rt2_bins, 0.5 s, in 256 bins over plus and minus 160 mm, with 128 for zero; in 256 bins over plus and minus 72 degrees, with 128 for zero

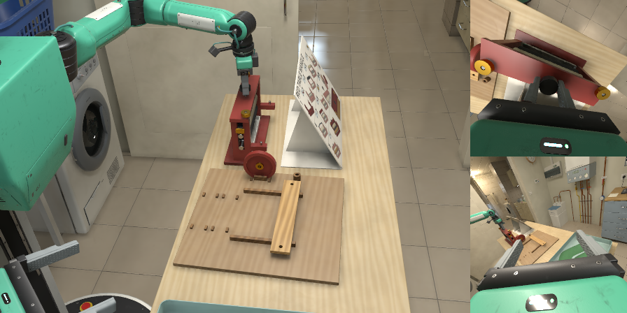R 430 -426 446, 69 71 -16, 70 -70 -11, 110. L 515 549 206, 0 0 -100, -20 98 0, 35. Base. Camera 737 -846 984, -15 79 -60, 99 14 -7

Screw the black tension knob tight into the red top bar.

0 128 128 128 128 128 128 0 128 128 128 128 127 175 149 128 128 128
